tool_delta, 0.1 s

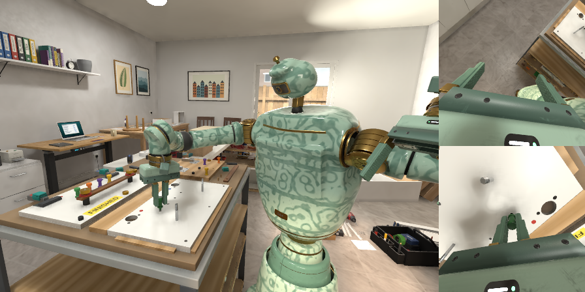R -179 304 624, -3 100 1, -81 -2 -59, 17. L 294 122 323, -57 81 -15, -24 1 97, 110. Base. Camera 376, 0 20 98, 100 -2 0

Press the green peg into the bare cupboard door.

R500500506500500500483 L500500500 B500500500
